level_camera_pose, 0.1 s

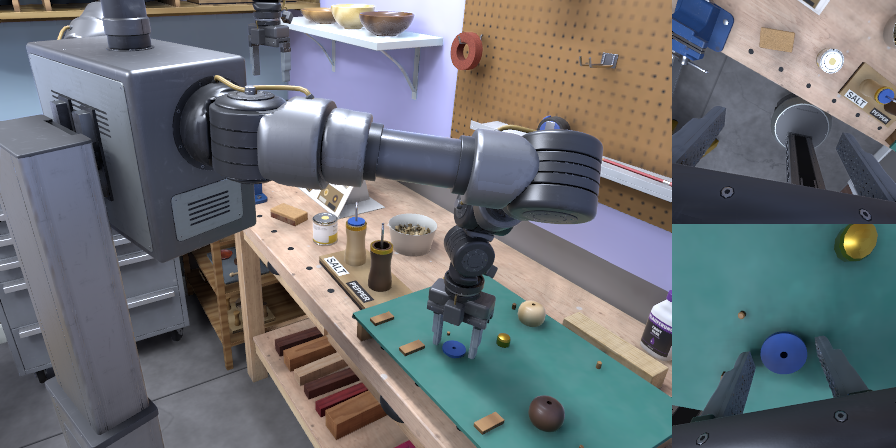R 231 646 765, 0 100 0, 84 0 -55, 61. L -170 257 1373, 0 100 0, 72 0 -69, 110. Base. Camera 725, 0 45 89, 100 -1 0
R558662441500600500584500445061 L457564593500600500572500431110 B500500500

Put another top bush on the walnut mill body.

R558662441500600500584500445021
